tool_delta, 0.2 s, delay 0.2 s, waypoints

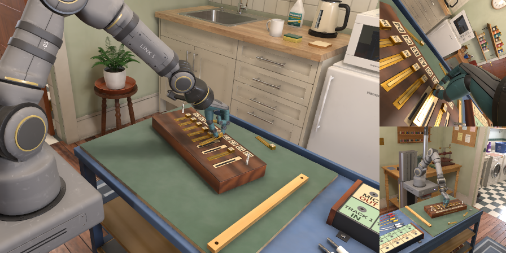R 105 455 779, 18 98 -12, 81 -8 58, 5, tips 13 26 105, 13 50 106, 6 37 54. Base. Camera 540, 2 49 87, 100 -5 0

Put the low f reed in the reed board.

R500500502500500500495t500507498i501493498m500500500 B500500500
